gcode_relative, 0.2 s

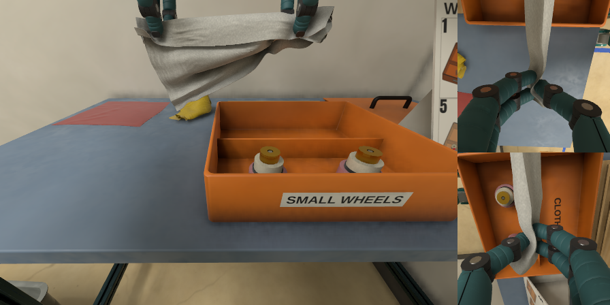R 478 -93 227, 3 0 -100, 100 -3 3, 0, tips 0 -12 146, 12 5 147, -12 6 147. L 481 94 227, 2 0 -100, -100 3 -2, 0, tips 0 9 147, 12 -5 148, -12 -5 147. Base. Head 0 32. Camera 198 0 199, 85 0 -53, 0 -100 0

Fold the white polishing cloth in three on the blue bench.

T1 G91 G1 X0.0 Y0.0 Z0.0 A0.0 B0.0 C0.0 S0.0
M100 (base) -19.5 33.1 0.1
